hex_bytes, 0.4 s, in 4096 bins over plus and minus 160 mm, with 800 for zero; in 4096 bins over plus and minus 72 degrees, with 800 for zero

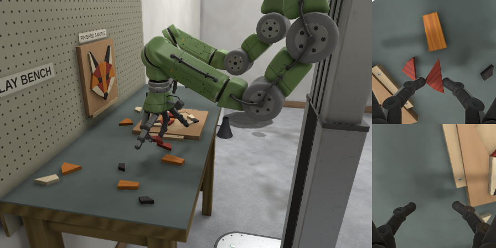R -57 383 1241, 0 100 0, -46 0 -89, 126, tips 18 -99 132, 18 106 126, -18 38 147, -18 -38 146. L -79 383 787, -1 100 -1, -66 -1 -76, 126, tips 18 103 129, 18 -105 127, -18 -21 147, -18 21 147. Base. Camera 449, 0 39 92, 100 0 0

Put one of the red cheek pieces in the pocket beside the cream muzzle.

8008008008008008000008008008008008008008008008008008008006172BF8088078064BD000800800800800800800800800800800800800800800800
